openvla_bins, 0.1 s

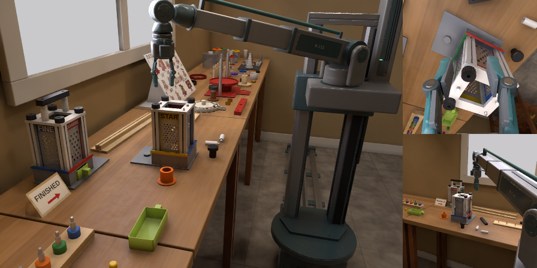R -129 -178 1131, -1 93 37, 96 -9 27, 42. Base. Camera 508, 2 -93 -37

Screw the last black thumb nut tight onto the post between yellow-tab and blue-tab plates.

128 129 150 128 106 119 112 128 128 128
